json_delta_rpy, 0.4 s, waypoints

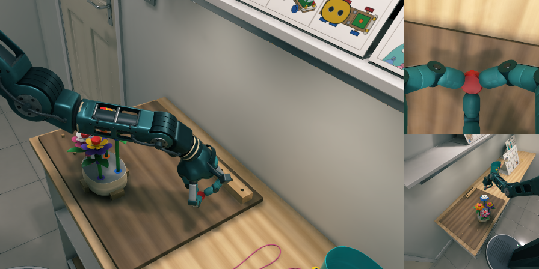R 547 -325 921, 11 -8 -99, -93 34 -14, 19, tips 0 -17 136, 15 9 136, -16 9 136. Base. Camera 119 -850 1634, 49 62 -61, 82 -58 7

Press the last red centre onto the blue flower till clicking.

{"arm": {"position": {"x": 0.2, "y": 0.7, "z": 10.1}, "grip": 0.02, "thumb": {"thumb_x": 0.0, "thumb_y": 13.8, "thumb_z": -9.6}, "index": {"index_x": -18.6, "index_y": -10.8, "index_z": -16.3}, "middle": {"middle_x": 18.7, "middle_y": -10.8, "middle_z": -16.5}}}
